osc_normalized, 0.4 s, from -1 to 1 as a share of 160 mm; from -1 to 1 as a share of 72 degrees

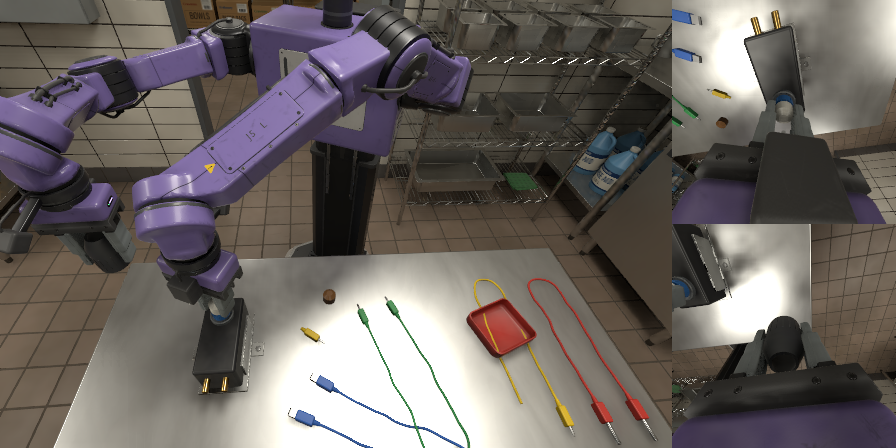R 593 -186 172, 0 0 -100, 45 -89 0, 46. L 590 -4 123, 0 0 -100, 0 -100 0, 25. Base. Camera 778 238 595, -65 -19 -73, -33 94 5

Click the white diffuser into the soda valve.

[0.000, 0.000, 0.000, 0.000, 0.000, 0.000, 0.23, 0.001, 0.000, -0.064, 0.000, 0.000, 0.000, 1.00, 0.000, 0.000, 0.000]
